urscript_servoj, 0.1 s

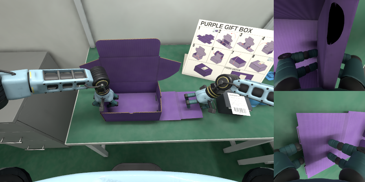R joints 64 63 -97 88 -78 51 105, 440 -282 6, 0 37 -93, -1 93 37, 37, tips 19 -27 111, 19 27 111, -19 27 111, -19 -27 111. L joints 74 37 -106 97 -108 70 157, 437 153 24, 0 5 -100, -3 100 5, 4, tips 19 11 108, 19 -9 108, -19 -9 108, -19 11 108. Torso joints 754. Base. Head 0 57. Camera 121 -2 641, 54 0 -84, 0 -100 0
servoj([1.1087, 1.0977, -1.6964, 1.5445, -1.3645, 0.8886, 1.8305]) # right
rq_move(170) # right
set_thumb([0.019, -0.027, 0.111]) # right
set_index([0.019, 0.027, 0.111]) # right
set_middle([-0.019, 0.027, 0.111]) # right
set_ring([-0.019, -0.027, 0.111]) # right
servoj([1.2917, 0.6536, -1.8420, 1.6905, -1.8922, 1.2160, 2.7357]) # left
rq_move(247) # left
set_thumb([0.019, 0.011, 0.108]) # left
set_index([0.019, -0.009, 0.108]) # left
set_middle([-0.019, -0.009, 0.108]) # left
set_ring([-0.019, 0.011, 0.108]) # left
set_torso([0.754])
set_base([0.000, 0.000, 0.0000])
set_head([0.0016, 0.9958])

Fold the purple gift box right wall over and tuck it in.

servoj([1.1193, 1.0878, -1.6998, 1.5695, -1.3911, 0.8894, 1.8772]) # right
set_middle([-0.019, 0.026, 0.111]) # right
servoj([1.2853, 0.6332, -1.8520, 1.6713, -1.9041, 1.2239, 2.7452]) # left
rq_move(255) # left
set_thumb([0.019, 0.005, 0.104]) # left
set_index([0.019, 0.001, 0.100]) # left
set_middle([-0.019, 0.002, 0.100]) # left
set_ring([-0.019, 0.000, 0.099]) # left
set_base([0.000, 0.000, -0.0002])
